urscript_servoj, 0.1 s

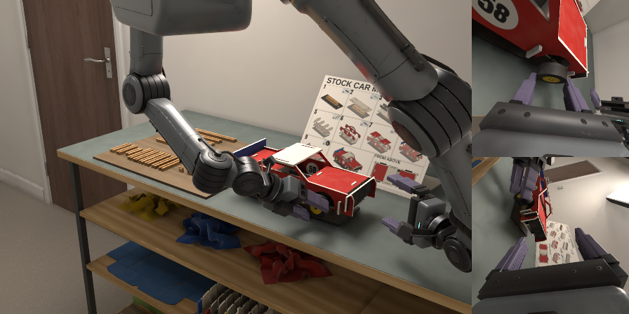R joints 30 42 -76 54 -27 75 103, 397 -205 130, 8 100 0, 0 0 100, 94. L joints -7 6 -75 78 59 -19 -113, 310 -46 56, 83 -14 -54, 30 -71 64, 54. Torso joints 750. Base. Camera -360 -893 610, 44 82 -37, 88 -47 0
servoj([0.5167, 0.7395, -1.3285, 0.9391, -0.4667, 1.3130, 1.7940]) # right
rq_move(0) # right
servoj([-0.1142, 0.1057, -1.3105, 1.3532, 1.0259, -0.3340, -1.9787]) # left
rq_move(108) # left
set_torso([0.750])
set_base([0.000, 0.000, 0.0000])

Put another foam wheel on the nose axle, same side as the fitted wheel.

servoj([-0.1046, 0.1116, -1.3018, 1.3571, 1.0128, -0.3419, -1.9744]) # left
rq_move(123) # left
set_base([0.000, 0.000, 0.0001])
